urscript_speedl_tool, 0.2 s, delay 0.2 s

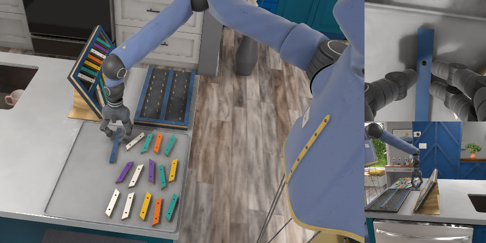R -196 1201 1201, 0 100 0, 100 0 -5, 15, tips 0 -22 177, 15 16 178, -15 16 178. Base. Camera 2149, 4 67 74, 100 -6 0

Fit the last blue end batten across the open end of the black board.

speedl(in_tool([0.001, -0.002, -0.029, 0.00, 0.00, 0.00]), a=5)
rq_move(255)
set_thumb([0.000, 0.000, 0.000])
set_index([0.000, 0.000, 0.000])
set_middle([0.000, 0.000, 0.000])
set_base([0.000, 0.000, 0.00])
